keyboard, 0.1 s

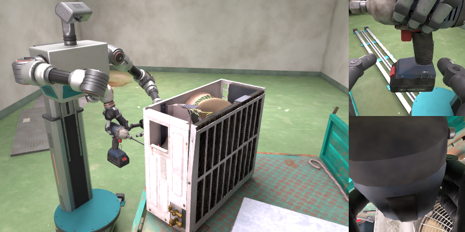R -302 692 1390, 28 94 -18, 65 -5 76, 57, tips 0 -40 145, 23 29 147, 0 34 147, -23 33 147. L -234 725 1456, -65 16 -75, -76 -1 65, 76, tips 0 48 145, 23 -102 130, 0 -45 146, -23 -102 129. Base. Camera 1583, 0 39 92, 100 -1 0

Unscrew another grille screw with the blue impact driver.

R> f1 x15
